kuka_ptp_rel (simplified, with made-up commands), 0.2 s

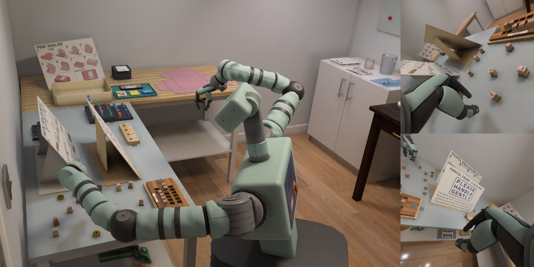R joints 91 132 -49 124 136 -82 48, 398 -399 303, 0 0 -100, 100 0 0, 10, tips 13 23 104, 13 55 105, 5 36 62. L joints 88 42 -54 61 -104 78 122, 672 99 80, -2 -1 -100, -38 92 0, 11, tips 13 -23 105, 13 -56 106, 5 -37 62. Torso joints 139. Base. Camera -17 1149 970, 23 -87 -44, -96 -29 5

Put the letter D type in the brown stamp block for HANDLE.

R: PTP_REL {A1 0.04, A2 0.07, A3 0.00, A4 0.06, A5 0.03, A6 0.01, A7 -0.01}
R: GRIP(10.7)
L: PTP_REL {A1 2.32, A2 -2.46, A3 -0.51, A4 -11.29, A5 -2.83, A6 -4.58, A7 7.82}
L: GRIP(10.4)
